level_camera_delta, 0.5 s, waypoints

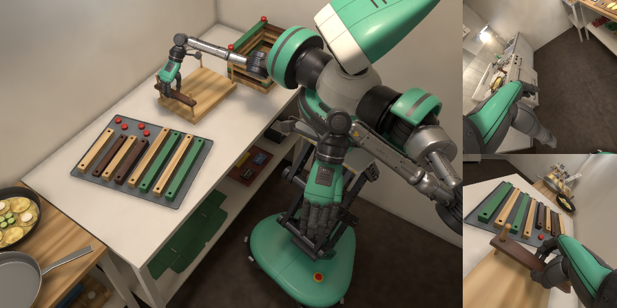R -270 1124 1260, 3 100 -3, -60 -1 -80, 25, tips 16 26 124, 24 66 125, 6 66 125, -10 43 56, -20 38 56. L 160 793 480, 1 100 -1, 31 0 95, 96, tips 15 12 123, 21 -106 124, 4 -106 125, -13 -107 122, -28 -104 102. Base. Camera 1244, -2 77 63, 100 3 0

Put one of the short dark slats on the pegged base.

R500566501500500500485t502519495i499490497m499492498r500499500l501500500 L500500500 B500500500
